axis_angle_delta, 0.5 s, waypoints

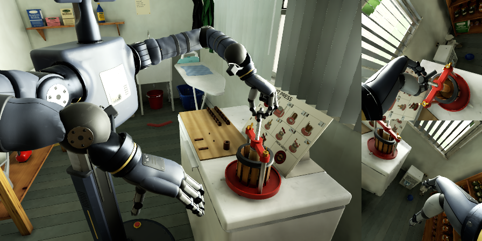R 431 -311 326, 0 0 -100, 87 50 0, 96, tips 15 -12 123, 21 106 124, 4 106 125, -13 107 122, -28 104 102. L 580 163 321, 1 0 -100, -99 11 -1, 20, tips 15 -27 125, 24 -62 125, 7 -64 125, -10 -43 56, -22 -42 51. Base. Camera 579 -576 667, -33 82 -46, 93 35 -5

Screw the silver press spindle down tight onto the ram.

right position: 0.0 0.0 0.0
left position: 0.8 1.8 0.8; rotation: -0.14 -0.99 -0.02 13.7; gripper: 5.6; thumb: 0.0 1.7 0.0; index: 0.0 -2.0 0.0; middle: 0.0 -1.9 0.0; ring: 0.0 0.2 0.5; little: 0.1 0.2 0.6
base: 0.0 0.0 0.0
